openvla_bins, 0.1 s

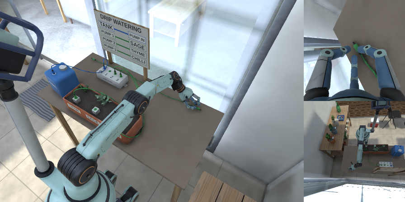R 288 25 1322, 67 64 37, -65 26 71, 20, tips 0 -19 146, 15 9 145, -16 9 145. Base. Camera 1855, 0 -64 -77

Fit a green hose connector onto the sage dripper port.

130 131 131 128 128 128 43 128 128 128 128 128 128 128 128 128 128 128 128
